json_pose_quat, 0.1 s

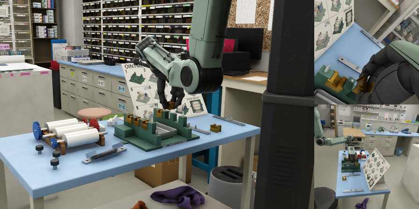R 344 -361 123, -1 -1 -100, -49 -87 2, 22, tips 19 36 148, 31 77 150, 8 78 150, -14 51 67. Base. Camera -135 867 420, 39 -89 -22, -92 -40 2
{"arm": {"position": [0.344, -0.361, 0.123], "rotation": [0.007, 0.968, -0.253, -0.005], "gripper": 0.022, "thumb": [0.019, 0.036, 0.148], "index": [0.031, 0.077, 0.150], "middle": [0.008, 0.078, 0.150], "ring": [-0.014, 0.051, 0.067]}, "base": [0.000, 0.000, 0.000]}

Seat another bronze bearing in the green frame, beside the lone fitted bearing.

{"arm": {"position": [0.345, -0.361, 0.115], "rotation": [0.003, 0.968, -0.252, -0.003], "gripper": 0.008, "thumb": [0.021, 0.050, 0.145], "index": [0.030, 0.070, 0.148], "middle": [0.008, 0.071, 0.147]}, "base": [0.000, 0.000, 0.001]}
